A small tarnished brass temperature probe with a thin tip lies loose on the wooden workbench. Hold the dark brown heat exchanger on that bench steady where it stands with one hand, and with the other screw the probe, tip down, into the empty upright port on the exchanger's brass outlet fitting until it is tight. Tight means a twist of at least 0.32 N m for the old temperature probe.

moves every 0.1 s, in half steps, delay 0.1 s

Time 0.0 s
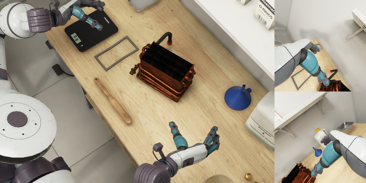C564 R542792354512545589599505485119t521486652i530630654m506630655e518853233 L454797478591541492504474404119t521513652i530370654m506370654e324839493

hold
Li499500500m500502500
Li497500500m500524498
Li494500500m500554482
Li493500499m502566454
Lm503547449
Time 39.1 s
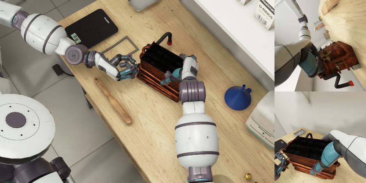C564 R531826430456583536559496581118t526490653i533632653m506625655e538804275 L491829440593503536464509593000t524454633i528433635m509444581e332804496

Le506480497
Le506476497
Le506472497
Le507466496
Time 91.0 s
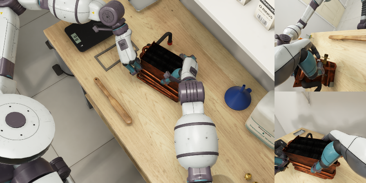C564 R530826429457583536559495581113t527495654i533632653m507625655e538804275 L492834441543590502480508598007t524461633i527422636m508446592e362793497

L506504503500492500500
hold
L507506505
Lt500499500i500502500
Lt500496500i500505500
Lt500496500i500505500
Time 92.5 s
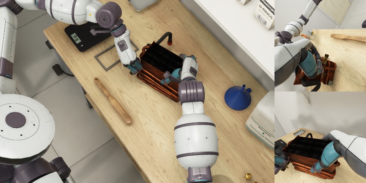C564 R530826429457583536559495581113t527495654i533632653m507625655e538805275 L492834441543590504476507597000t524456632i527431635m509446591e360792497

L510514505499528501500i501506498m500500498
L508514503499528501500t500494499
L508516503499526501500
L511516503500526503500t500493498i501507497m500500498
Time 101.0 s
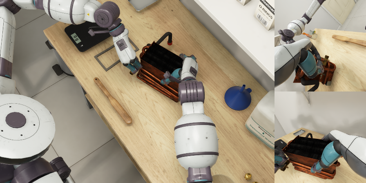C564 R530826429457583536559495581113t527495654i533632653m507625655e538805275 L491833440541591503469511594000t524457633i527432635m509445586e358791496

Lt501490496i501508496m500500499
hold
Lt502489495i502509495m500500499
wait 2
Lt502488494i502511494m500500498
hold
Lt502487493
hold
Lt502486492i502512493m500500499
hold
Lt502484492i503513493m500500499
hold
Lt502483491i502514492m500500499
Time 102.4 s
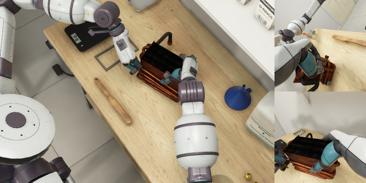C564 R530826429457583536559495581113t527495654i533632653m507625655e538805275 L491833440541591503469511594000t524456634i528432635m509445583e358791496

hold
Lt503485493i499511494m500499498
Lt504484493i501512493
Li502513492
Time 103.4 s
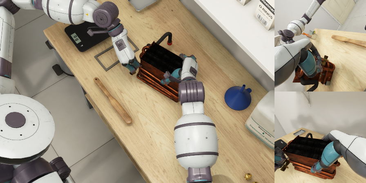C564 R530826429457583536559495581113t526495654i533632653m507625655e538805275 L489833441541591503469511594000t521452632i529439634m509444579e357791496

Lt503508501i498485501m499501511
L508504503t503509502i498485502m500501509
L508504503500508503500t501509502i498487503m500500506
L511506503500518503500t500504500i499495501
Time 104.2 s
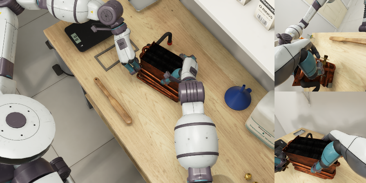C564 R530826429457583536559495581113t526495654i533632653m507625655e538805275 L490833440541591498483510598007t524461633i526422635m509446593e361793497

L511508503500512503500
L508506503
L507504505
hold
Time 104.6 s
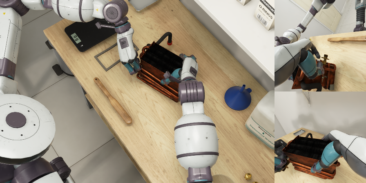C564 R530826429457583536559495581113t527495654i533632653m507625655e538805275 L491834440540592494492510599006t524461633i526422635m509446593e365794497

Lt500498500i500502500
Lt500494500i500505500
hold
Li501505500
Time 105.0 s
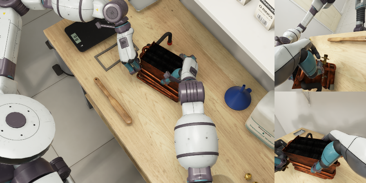C564 R530826429457583536559495581113t527495654i533632653m507625655e538805275 L491834440540592494492510599001t524457633i527425635m509446593e365794497

Lt500502500i501505500
Li500505500
Li500505500
Lt500497498i500503498
Lt501495498i501503498m500500498
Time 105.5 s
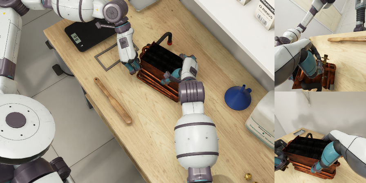C564 R530826429457583536559495581113t527495654i533632653m507625655e538805275 L491833440540592494492510599000t524458633i527431636m509446593e365794497

Lt501494498i501504497m500500497
Li501505497m500500496
Lt501494498i501506497m500500497
Lm500500497
Li501507496
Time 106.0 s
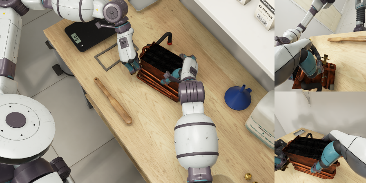C564 R530826429457583536559495581113t527495654i533632653m507625655e538805275 L491834440540592494492510599000t524456633i527431636m509446589e365794497

Lt501493497i501508496m500500498
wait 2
Lt501491496i502509495m500500499
hold
Lt501490496i502511494m500500498
hold
Lt501489495
Lt502488495i503512493m500500499
hold
Lt502487494i503513492m500499499
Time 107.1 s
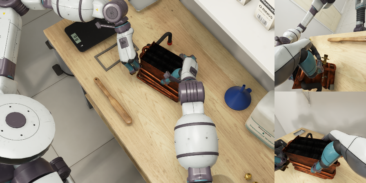C564 R530826429457583536559495581113t526495654i533632653m507625655e538805275 L491833440540592494492510599000t524455633i527431636m509446584e365794497

hold
Lt501487493i500514491m500500499
hold
Lt501485492i497514492m500500498
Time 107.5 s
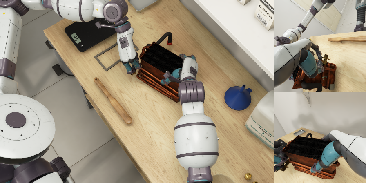C564 R530826429457583536559495581113t527495654i533632653m507625655e538805275 L491833440540592494492510599000t525455634i533431636m509445583e365794497

hold
L506508503500502500500t502484491i495514491
hold
Lt504483490i497516490m500500499
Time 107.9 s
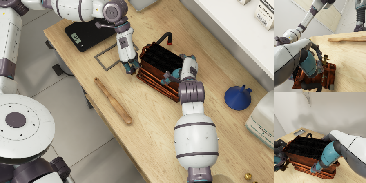C564 R530826429457583536559495581113t526495654i533632653m507625655e538805275 L491833440540592494492510599000t524455634i534432636m509445581e365794497

hold
Lt505482489i498517489
hold
Lt507480489m500499499
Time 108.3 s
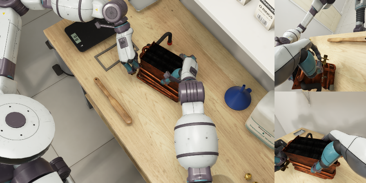C564 R530826429457583536559495581113t526495654i533632653m507625655e538805275 L491834440540592494492510599000t522456634i529431636m509445580e365794497

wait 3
L514506506
hold
L517506506
hold
L520506507
L520506507
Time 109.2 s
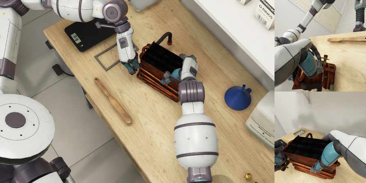C564 R530826429457583536559495581113t526495654i533632653m507625655e538805275 L491833440540592494493510599000t523456634i528431636m509444579e365794497

hold
L515508505
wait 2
L513508505t502490495i501510495
L510508505t499500500i500501500
L507506505t500501500i500499500
hold
L507504505t500502500i500498500
L507500505499500499500t500501500i501500500
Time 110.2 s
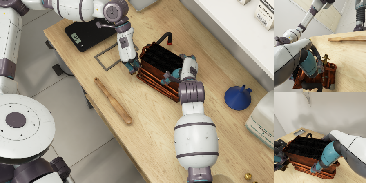C564 R530826429457583536559495581113t527495654i533632653m507625655e538805275 L492833440540591494492510599000t526456633i528430636m509444579e366794497

L501496504498498491500t500503500i500497500
L496496504498496483500t500506500i499492499m500501504
L493494507500492473500t499509501i498489499m500502508
L491492505499492469500t499511501i498489500m500502509
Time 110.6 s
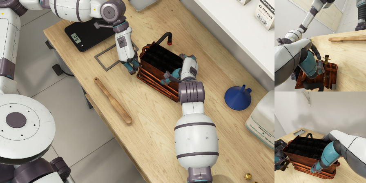C564 R530826429457583536559495581113t527495654i533632653m507625655e538805275 L491832440546589494492511599004t526459633i528426636m509444580e362796497

L491492505499494472500t499510500i498490500m500500507
L494494505497494476500t499511502i498490500m500500505e448516499
L501500504498496486500t497511506i498490503m500500504
Lt496511512i497490509
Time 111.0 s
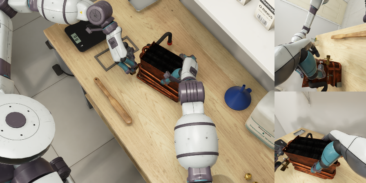C564 R530826429457583536559495581113t526495654i533632653m507625655e538805275 L489829441563577497489513598023t524472634i525412636m509446590e349800498

L508506503t498508511i498492510
Lt498502504
L505504506500500500500t499499499
Lt500501500i499496503
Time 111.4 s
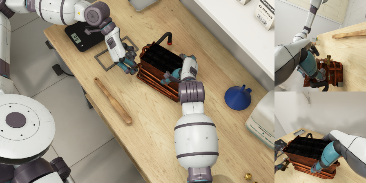C564 R530826429457583536559495581113t526495654i533632653m507625655e538805275 L489828441565576497488514598040t521483646i522401646m509446593e348800498

Lt502512506i498486507
Lt502522508i499477507
Lt500525505i500481504
Lt497518501i501486500
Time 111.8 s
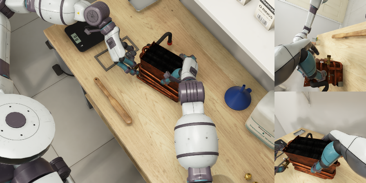C564 R530826429457583536559495581113t527495654i533632653m507625655e538805275 L489828441565576497488514598059t522495651i520385653m509446593e347800498

Lt500510499i501493499
Lt500504499
hold
Lt500495501i500501500
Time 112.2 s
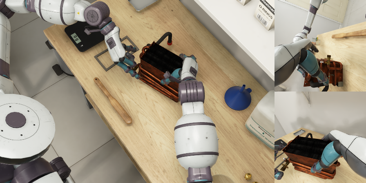C564 R530826429457583536559495581113t527495654i533632653m507625655e538805275 L489828441565576497488514598084t521513652i522371653m509446593e347800498

L507506505t500491501i500504501
L507506505499500499500t500488501i499506501
L507506505500500497500t500489500i499506500
L506508503502500496500t500489500i500506499
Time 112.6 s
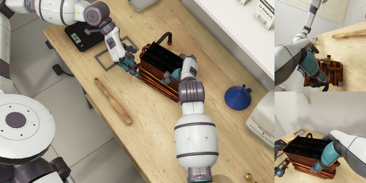C564 R530826429457583536559495581113t527495654i533632653m507625655e538805275 L489828441566575497489514598071t521504653i522380656m509446593e347801498

L506508503500498494500t500489500i500505498
L504508504500498492500t500489500i500503498
L504508504501498489500t500489500i500504499
L503508503499496487500t500489500i500507500
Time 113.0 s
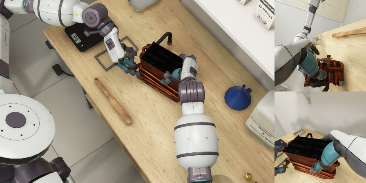C564 R530826429457583536559495581113t527495654i533632653m507625655e538805275 L489828441569573498488514598055t521492653i521388655m509446593e345802498

L503510503499496487500t500490500i500510500
L503510503501496486500t500491500i500510500
L504508504501498486500t500492500i500510500
L506508503502498487500t500492500i500510500
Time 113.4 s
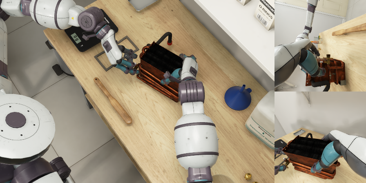C564 R530826429457583536559495581113t527495654i533632653m507625655e538805275 L488829441576565501487514598035t521478653i521398655m509446593e340805497

L504510504502496487500t500492500i501511500
L504510504501496486500t500492500i501511500
L504510504499496484500t500491500i501511500
L504510504501496486500t500498500i501510500
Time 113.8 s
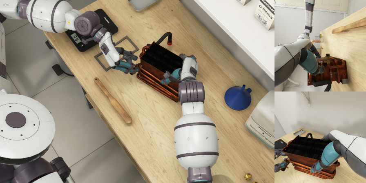C564 R530826429457583536559495581113t526495654i533632653m507625655e538805275 L488829441582557503486514598019t521468653i522412655m509446593e336808497

L504510502501498486500t500497500i501505500
L506510503501498486500i500503499
L506512503499496487500t501488497i502511497m500500498
L504510504499496487500t500499500i500501500m500499500
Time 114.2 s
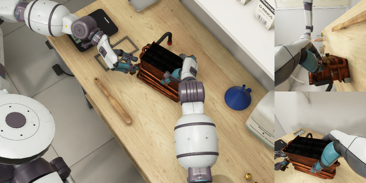C564 R530826429457583536559495581113t527495654i533632653m507625655e538805275 L488830441588548506486515598010t521464653i523420655m509446593e333811496

L506510503501498486500t501494498i501504499m500500499
L506512503501498486500t501488497i502511497m500500497
L506512503501496486500t500501500i500499500m500500501
L506510503499496487500t500497500i500502500m500500499
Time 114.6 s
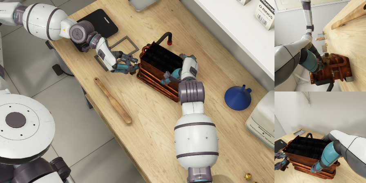C564 R530826429457583536559495581113t527495654i533632653m507625655e538805275 L488831441592538508485516598000t522456651i525428653m509446591e330815496

L506512503501496489500t500509502i498491502m500500503
L506510503500498492500t500507502i499494502
L506508503502498493500t500507502i499494502
L506508503500498494500t500502500i500499500
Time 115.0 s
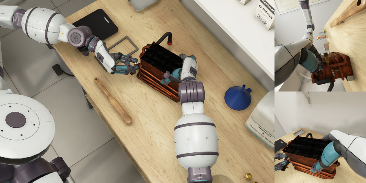C564 R530826429457583536559495581113t527495654i533632653m507625655e538805275 L488831440595530510484517597006t521461653i523422654m509446593e327818495

hold
L507508505499500499500t500499500
L507506505
hold
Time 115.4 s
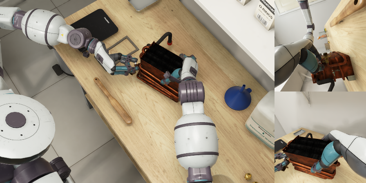C564 R530826429457583536559495581113t527495654i533632653m507625655e538805275 L488832440596527511484517597009t521463653i524422654m509446593e327820495

hold
L507504505500500500500
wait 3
L504506504t500495500i500502501
Lt500494500i500503501
Lt500494499i500505500
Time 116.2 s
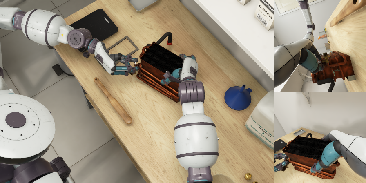C564 R530826429457583536559495581113t527495654i533632653m507625655e538805275 L488832440596527511484517597007t521461654i523422655m509446593e327821495

Lt500494500i501507500
Lt500495500i501507500
Lt500501500i501504500
Lt501489496i502512496m500500498
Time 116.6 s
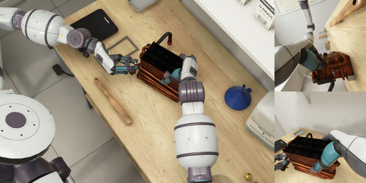C564 R530826429457583536559495581113t526495654i533632653m507625655e538805275 L488832440596527511484517597000t521456654i524427656m509446593e326821495

Lt503476491i504523490m500501496
Lt504467486i506531485
Lm500500496
Lt505468486i506531485m500500496
